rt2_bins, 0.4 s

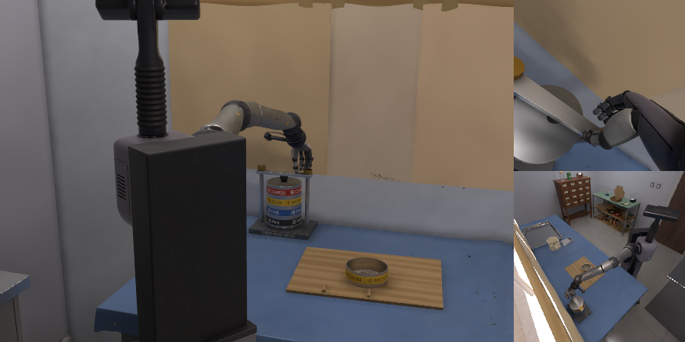R 395 -724 224, 0 0 -100, 40 -92 -1, 29, tips 12 18 104, 18 60 105, 3 60 105, -10 61 102. Base. Camera -1193 631 800, 77 -57 -27, -60 -80 0

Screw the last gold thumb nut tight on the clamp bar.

0 88 113 128 128 128 128 157 127 125 129 128 129 128 128 130 128 128 128 128 128 128 128
